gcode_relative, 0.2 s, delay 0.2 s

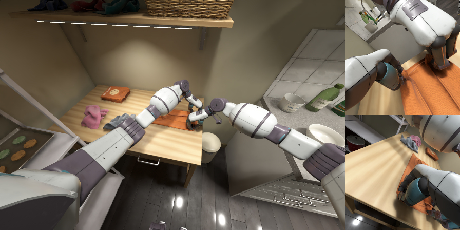R 651 -30 842, -1 1 -100, -1 100 1, 0, tips 23 50 151, 31 70 154, 6 70 153. L 786 -21 842, 0 0 -100, 0 100 0, 0, tips 22 -52 151, 29 -72 154, 6 -68 152. Base. Head 12 48. Camera 150 16 1507, 66 14 -74, 21 -98 0

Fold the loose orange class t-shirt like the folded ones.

T1 G91 G1 X-0.6 Y3.1 Z7.1
T1 M100 (index) -0.1 -0.9 0.1
T2 G91 G1 X-0.4 Y3.3 Z7.4
T2 M100 (thumb) 0.2 -1.4 -0.4
